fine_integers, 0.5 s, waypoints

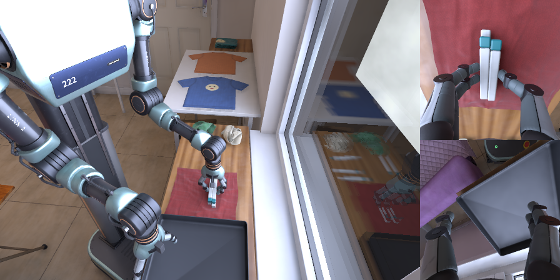R 411 -180 142, 0 0 -100, 0 100 0, 126, tips 0 -75 146, 12 74 147, -12 74 147. L 384 186 33, 0 0 -100, -89 -45 0, 30, tips 0 22 146, 12 -25 147, -12 -25 147. Base. Camera 687 -346 846, -38 64 -66, 85 52 1
41099,-18022,14171,-1,-31395,2,12610,0,-7489,14558,1151,7363,14674,-1152,7363,14674,38388,18615,3345,26687,-16515,20,2963,0,2216,14595,1152,-2457,14672,-1152,-2457,14685,0,0,0

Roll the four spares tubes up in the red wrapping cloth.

41103,-18031,14169,-1,-31405,1,12610,0,-7487,14559,1152,7360,14675,-1151,7360,14675,38381,18613,3358,26686,-16515,21,4434,0,3079,14590,1152,-3010,14673,-1151,-3012,14686,-1,-2,0
